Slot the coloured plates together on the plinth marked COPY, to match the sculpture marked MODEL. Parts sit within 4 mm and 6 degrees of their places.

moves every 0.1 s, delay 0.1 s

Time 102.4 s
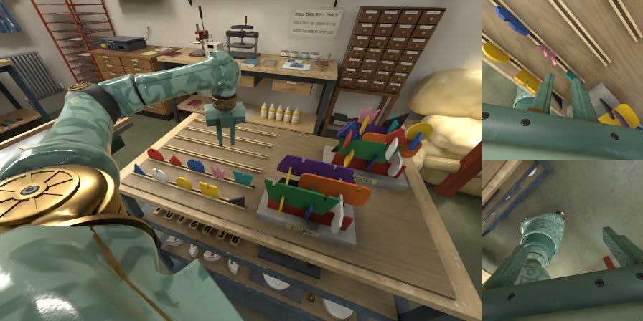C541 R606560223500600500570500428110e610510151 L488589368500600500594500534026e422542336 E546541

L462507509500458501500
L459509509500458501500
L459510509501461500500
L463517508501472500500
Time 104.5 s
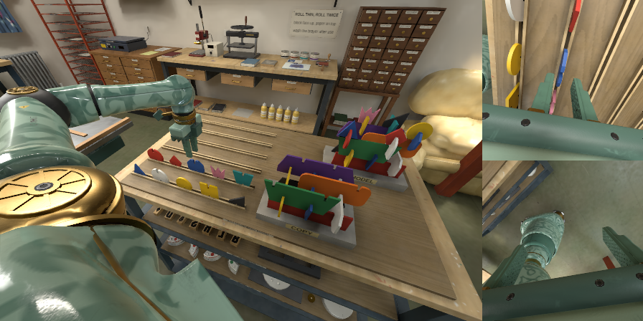C541 R606560223500600500570500428110e610510151 L461603374500600500536500593026e408540326 E546541

L502518498500500499496
L501526498
L500526499
L500520499501500500500
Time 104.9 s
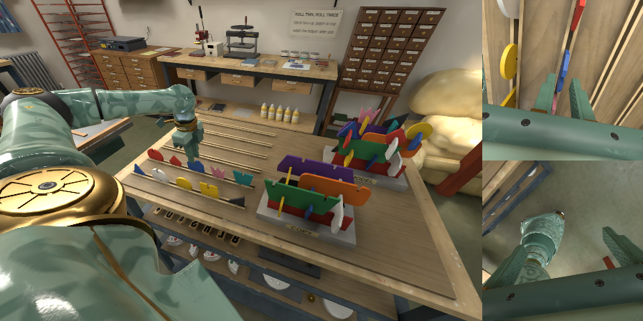C541 R606560223500600500570500428110e610510151 L461612374501600500536500593022e409541327 E546541

L500512499
L500505499
L500501500
hold
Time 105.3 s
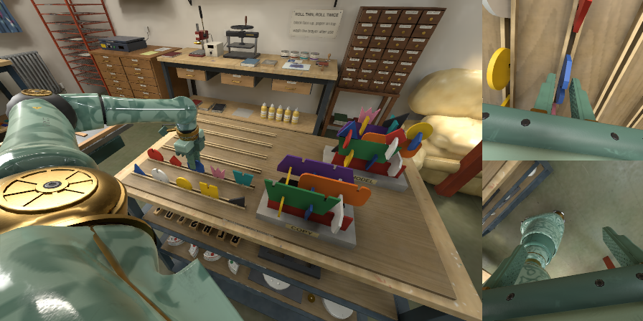C541 R606560223500600500570500428110e610510151 L461617374501600501536499593022e410542327 E546541

L500500500500500500478
hold
hold
hold
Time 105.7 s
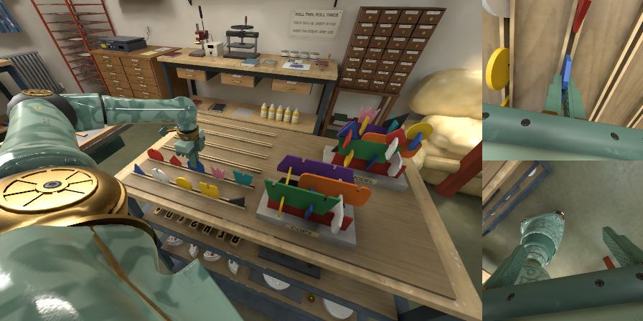C541 R606560223500600500570500428110e610510151 L461617374501600501536499593005e410542327 E546541

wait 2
L499491500
L500481499
L502468498
L506459497500501500500
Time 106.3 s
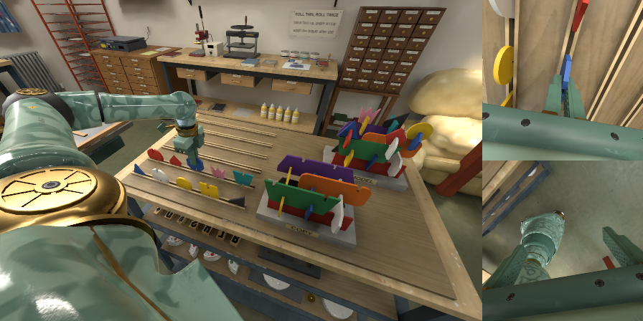C541 R606560223500600500570500428110e610510151 L462609373501600501536499593005e408541326 E546541

L516454493500503500500
L527454488499506500500
L540462482499511500500
L548474478500516500500
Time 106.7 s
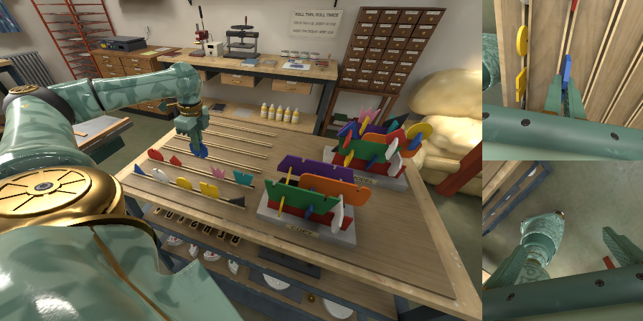C541 R606560223500600500570500428110e610510151 L472591368501600501545499589005e412540329 E546541

L552482476500521500500
L554486475499524500500e534500523
L554487475499525500500e539498522
L554487475500525500500
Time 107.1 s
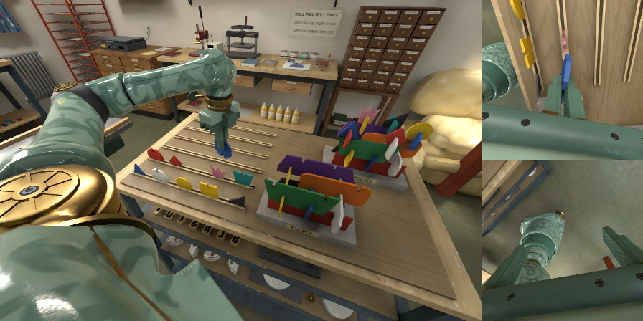C541 R606559223500600500570500428110e610510151 L495584358500600500572499569005e427541338 E546541

L554488474500525499500
L553488475500525499500
L553488475500525499500
L553487474500525500500
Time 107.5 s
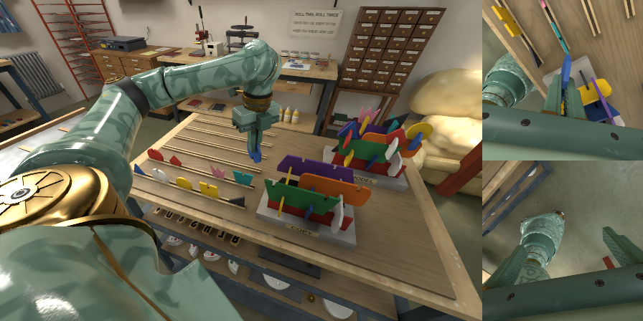C541 R606559223500600500570500428110e610510151 L518579347501600501593499537005e448540345 E546541

L553487474500525500500
L553488475500525499500
L553488475500525499500
L553487474500524499500
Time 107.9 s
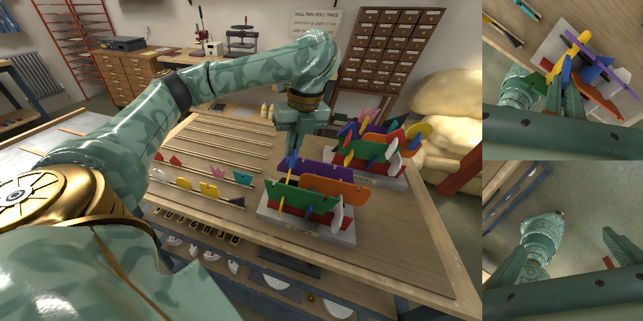C541 R606559223500600500570500428110e610510151 L541573336500600501600500500005e472538345 E546541

L553488474500523499500
L552488475500522499500
L550489476500517499500e552499478
L546492478500511499500
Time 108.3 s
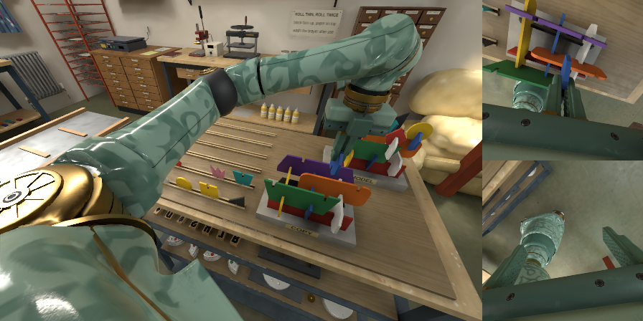C541 R606560223500600500570500428110e610510151 L564568325500600500595500469005e496536338 E546541

L536503483500506499500
L525513489
L512517495
L504515499500500499500
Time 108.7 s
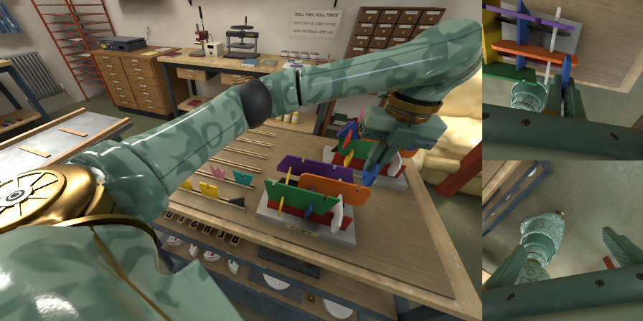C541 R606560223500600500570500428110e610510151 L576572320501600500593500464005e507539331 E546541

L500508500
hold
hold
hold
hold
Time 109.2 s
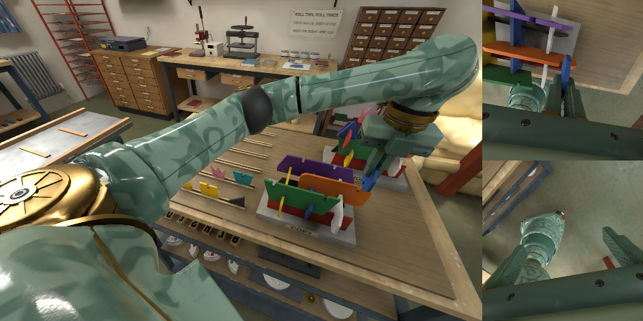C541 R606560223500600500570500428110e610510151 L576574320501600500593499463005e507541331 E546541

L499500500
L499500500
L499500500
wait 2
L499500501
L499500503
L499500504
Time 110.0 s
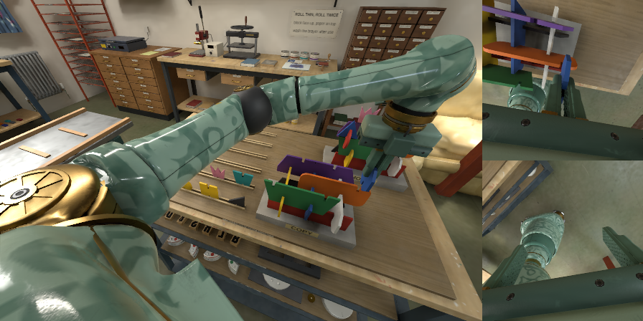C541 R606560223500600500570500428110e610510151 L576574320501600500593499463005e507541331 E546541

L499501503
L499502501
L499503500
L499504500
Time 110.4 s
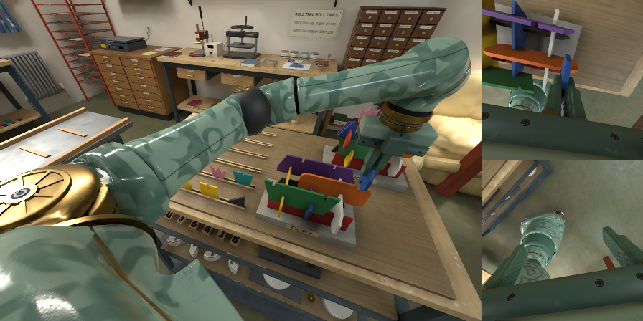C541 R606560223500600500570500428110e610510151 L575575321501600500593499463005e507542331 E546541

L500505500
L500505500
L499505500
L499505500
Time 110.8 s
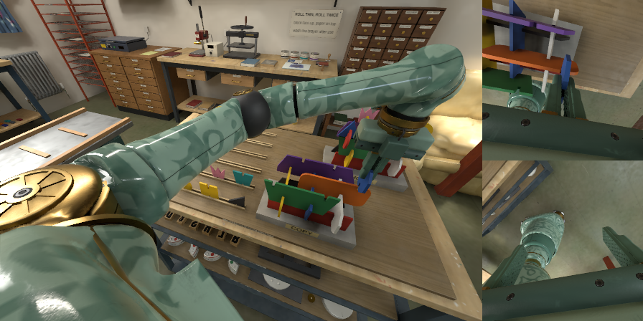C541 R606560223500600500570500428110e610510151 L575578321501600500593499463005e506544331 E546541

L500505500
L500504499
L500504499
L499505500
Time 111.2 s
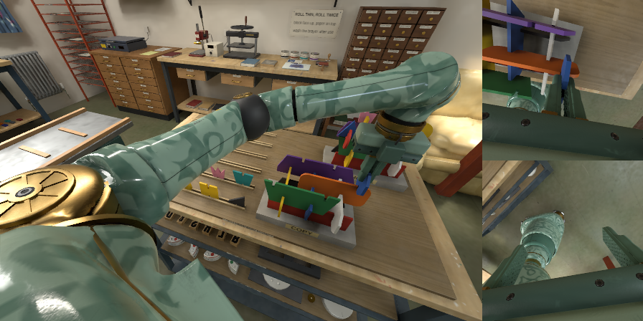C541 R606560223500600500570500428110e610510151 L576580321501600500593499463005e506545331 E546541

L499505500
L499505500
L500505500
L500504500
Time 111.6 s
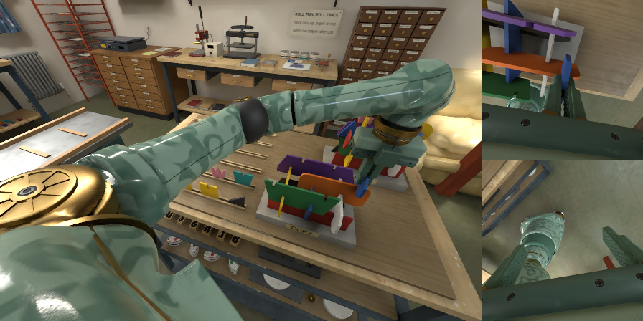C541 R606560223500600500570500428110e610510151 L576583321501600500593499463005e506547331 E546541

L500504499
L499504499
hold
hold
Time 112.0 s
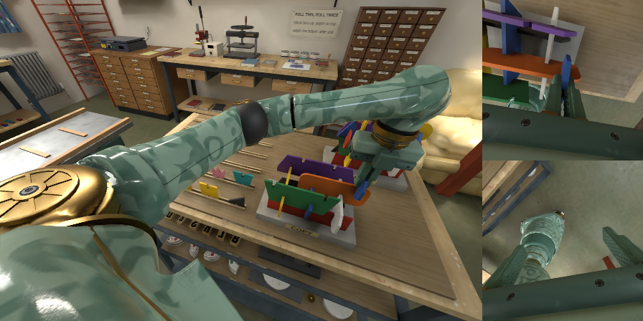C541 R606560223500600500570500428110e610510151 L576584321501600501593499463005e506548331 E546541

L500499500500499500520
hold
hold
hold
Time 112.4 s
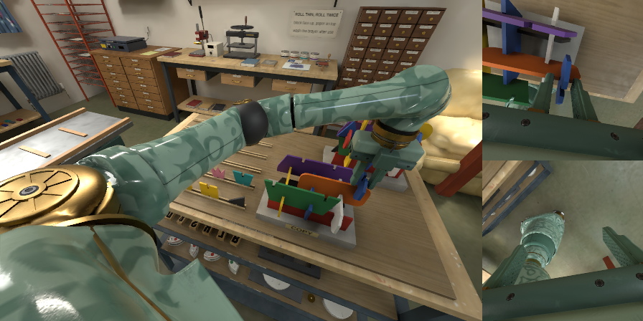C541 R606560223500600500570500428110e610510151 L576584321501600500593499464025e506548331 E546541

hold
hold
L499491500
L499482500
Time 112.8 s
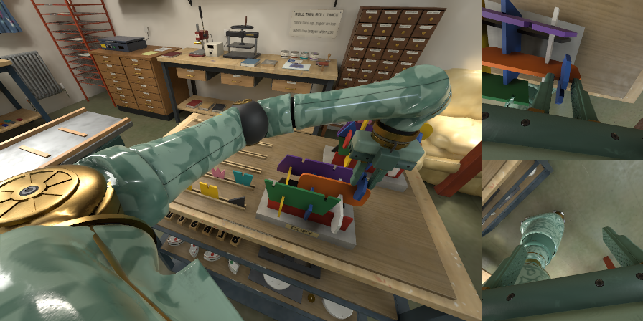C541 R606560223500600500570500428110e610510151 L576583321501600500593499464025e506547331 E546541

L499471501
L497463501
L489464505500499500500
L480473510500495500500
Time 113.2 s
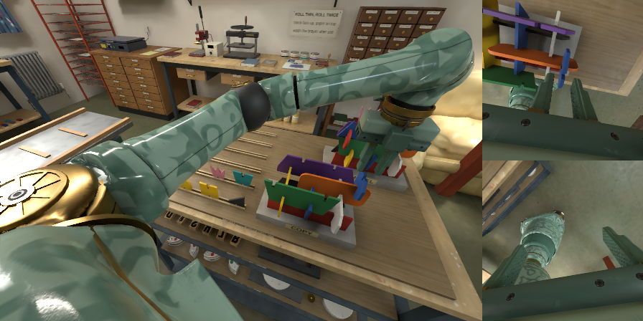C541 R606560223500600500570500428110e610510151 L573569323501600501594499465025e505537333 E546541

L469489515500488500500e471492517
L460503520500480500500e461501521
L454514523500471501500
L450520525499465501500
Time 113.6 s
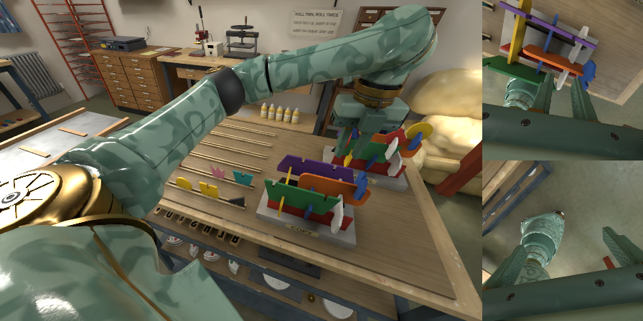C541 R606560223500600500570500428110e610510151 L558569330501600501600499493025e489535341 E546541

L449523525499462500500
L448523526500461500500
L449523526500461501500
L449523525499462501500
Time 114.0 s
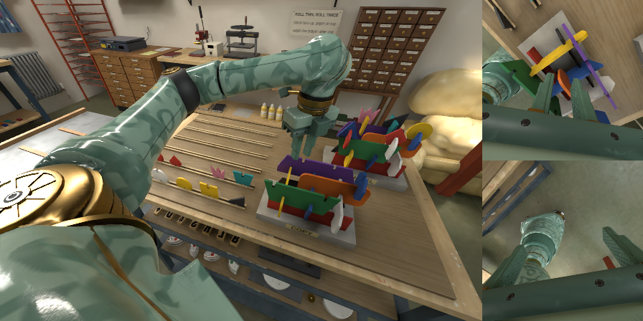C541 R606560223500600500570500428110e610510151 L539577340502600501591498541025e471537346 E546541

L449522525499462500500
L449523525500462500500
L452527523500467501500
L457532520500475501500
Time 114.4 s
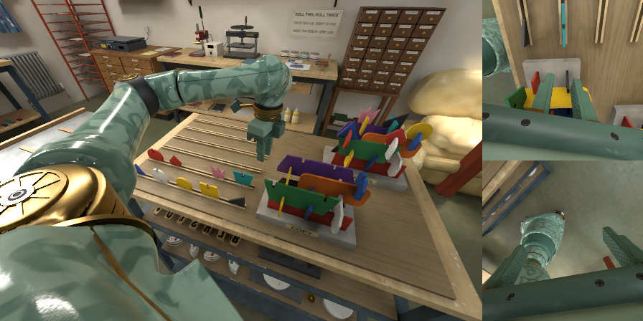C541 R606560223500600500570500428110e610510151 L515590352502600501550499587025e443541344 E546541

L469535515500485500500
L482535509500494500500
L492528504500498500500
L497519501
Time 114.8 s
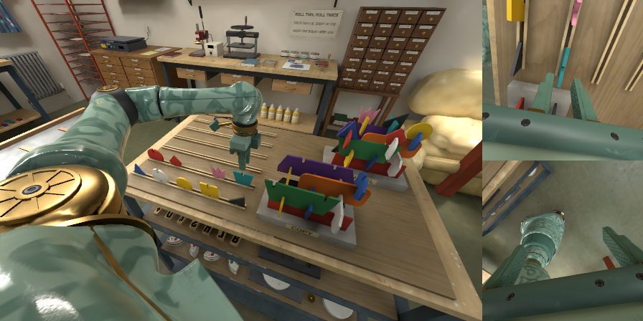C541 R606560223500600500570500428110e610510151 L506603357501600500537499593025e435545342 E546541

L499509500
hold
hold
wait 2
L501499499
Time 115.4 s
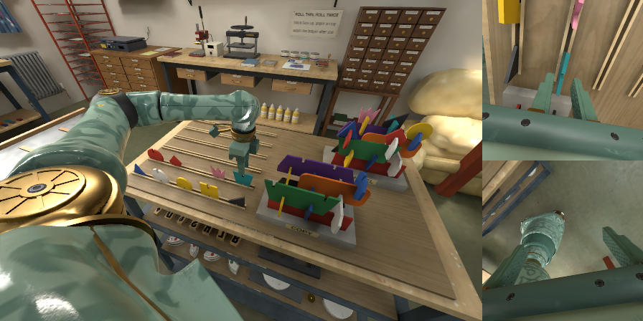C541 R606560223500600500570500428110e610510151 L505606357502600500537499593025e434547341 E546541

hold
hold
hold
L499505500
L499511500500500501496
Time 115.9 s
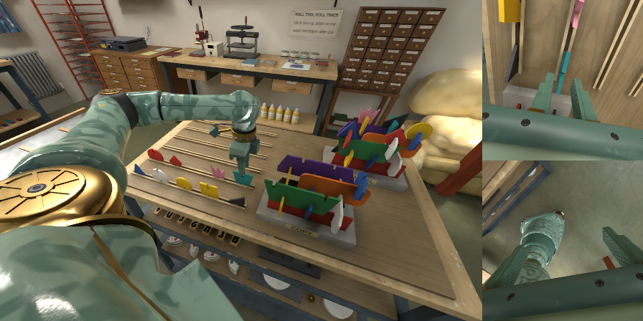C541 R606560223500600500570500428110e610510151 L506607357502600501537499593025e434547341 E546541

L499517500
L500520500
L500518500
L499513500
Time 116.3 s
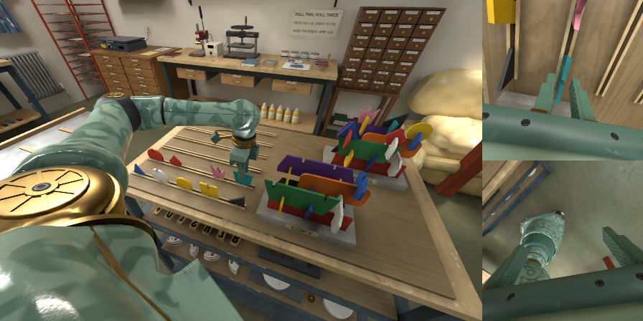C541 R606560223500600500570500428110e610510151 L505614357501600500537499593021e436550342 E546541

L499506500
hold
hold
L500499499500500500478
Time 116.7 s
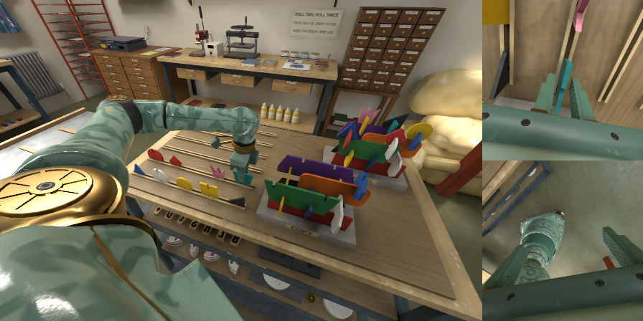C541 R606560223500600500570500428110e610510151 L505617357501600500537499593021e436550342 E546541

hold
hold
hold
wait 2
L500492500
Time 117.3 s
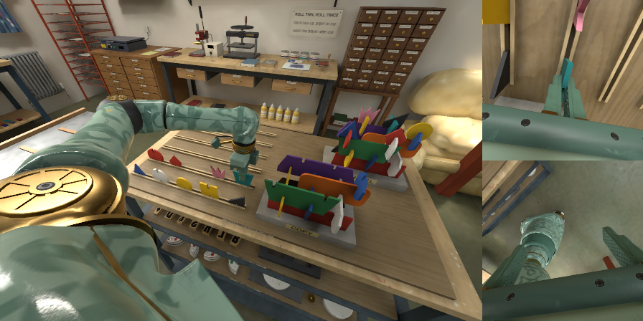C541 R606560223500600500570500428110e610510151 L505617357501600500537499593005e436550342 E546541

L500483500
L500473500
L503464499
L508455498500502500500
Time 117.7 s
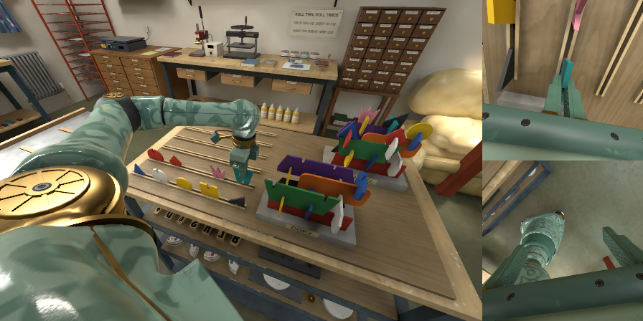C541 R606560223500600500570500428110e610510151 L505608357501600501537499593005e435547342 E546541

L514451496500506500500
L523452493500517500500
L531456492500527500500
L537462490500534501500
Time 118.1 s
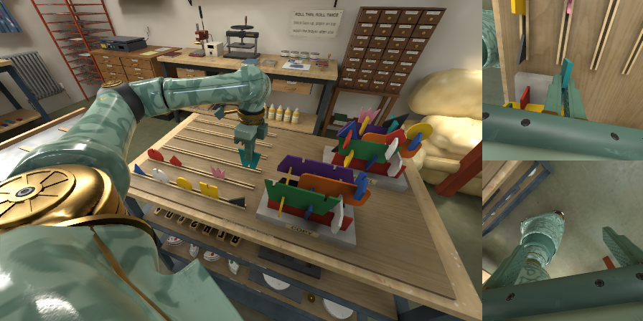C541 R606560223500600500570500428110e610510151 L513588355501600501553499585005e444541344 E546541

L543467488500539501500
L547474487500540500500
L548478487500540500500
L549480487500539499500
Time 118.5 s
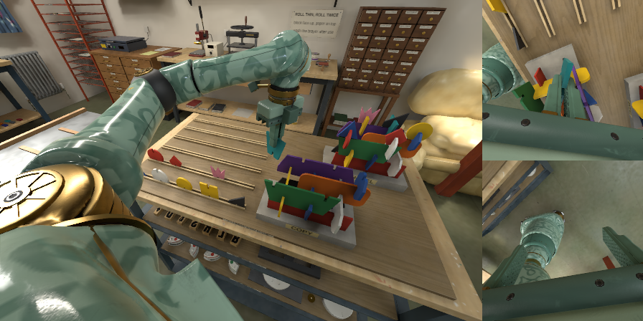C541 R606560223500600500570500428110e610510151 L529575350500600500587500549005e459537346 E546541

L549480486501539499500
L549480486501539499500
L548482486500536499500
L544491487500527499500e542495484
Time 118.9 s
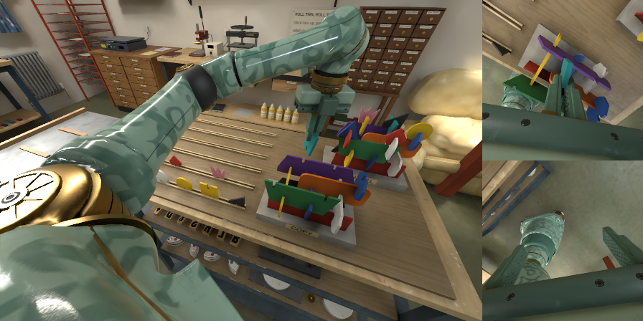C541 R606560223500600500570500428110e610510151 L551566345500600501600500492005e482535343 E546541

L536501490501516499500
L525513494501507499500
L515522496500502499500
L506522499
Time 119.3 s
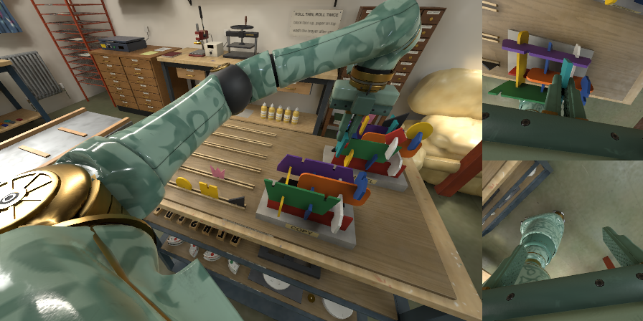C541 R606559223500600500570500428110e610510151 L567567340501600501593500463005e499536336 E546541

L501515500
L499507500
hold
hold
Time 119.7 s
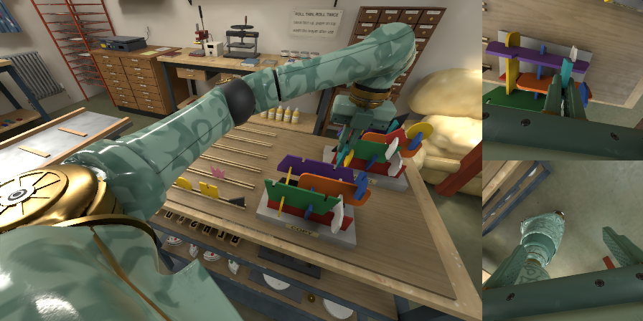C541 R606559223500600500570500428110e610510151 L568573340501600501593499464005e499539336 E546541

hold
hold
hold
L499500500
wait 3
L499501499
L499503499
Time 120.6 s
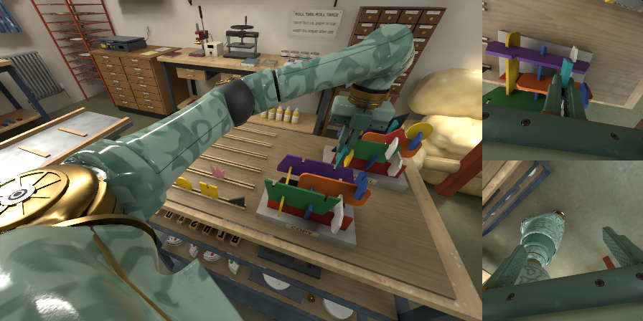C541 R606559223500600500570500428110e610510151 L568573340501600501593499464005e498540337 E546541

L499504500
L500505500
L500505499
L499505499
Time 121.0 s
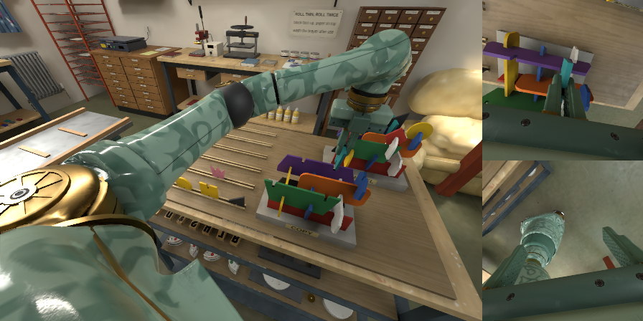C541 R606559223500600500570500428110e610510151 L568575340501600501593499464005e498541337 E546541

L499505500
L499505500
L500504500
L500504500
